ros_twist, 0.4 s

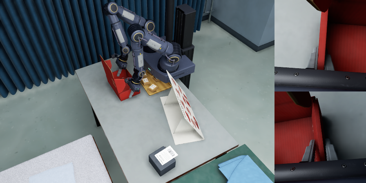R 401 -74 829, 48 7 -88, -1 -100 -9, 22. L 402 167 800, 42 2 -91, 3 -100 -1, 9. Base. Camera 827 1350 2132, -26 -64 -72, -90 43 -6

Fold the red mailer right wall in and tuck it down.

right_twist: {linear: {x: -0.004, y: 0.018, z: 0.019}, angular: {x: 0.47, y: 0.11, z: 0.06}}
right_gripper: {position: 0.041}
left_twist: {linear: {x: -0.001, y: -0.002, z: 0.001}, angular: {x: 0.00, y: 0.00, z: 0.00}}
left_gripper: {position: 0.000}
cmd_vel: {linear: {x: 0.000, y: 0.000}, angular: {z: 0.000}}
